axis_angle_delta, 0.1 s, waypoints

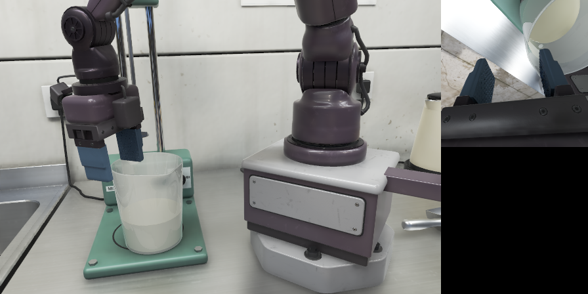R -241 224 195, 9 1 -100, 98 20 9, 60. Camera -520 -162 343, 78 56 -28, 57 -82 -3

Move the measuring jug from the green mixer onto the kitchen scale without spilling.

position: -0.4 0.3 -0.1; rotation: 0.21 0.42 -0.88 0.7
